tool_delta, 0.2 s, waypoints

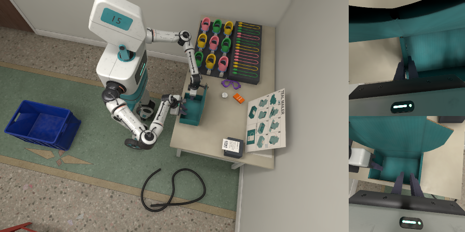R 106 1266 615, 48 87 11, -18 22 -96, 22. L 173 1361 781, 1 100 -1, -20 0 -98, 9. Base. Camera 2159, 2 91 42, 100 -2 0

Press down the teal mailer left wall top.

R485467503514527503498 L499498506500499500498 B500500500
